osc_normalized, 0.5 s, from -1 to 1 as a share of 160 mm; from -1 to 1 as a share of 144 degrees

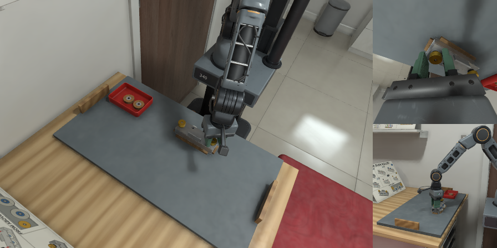R 472 148 73, 1 0 -100, 67 -74 1, 33. Camera 948 245 726, -57 -25 -78, -52 84 12

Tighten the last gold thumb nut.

[0.000, 0.000, 0.129, 0.000, 0.000, 0.000, -0.55]
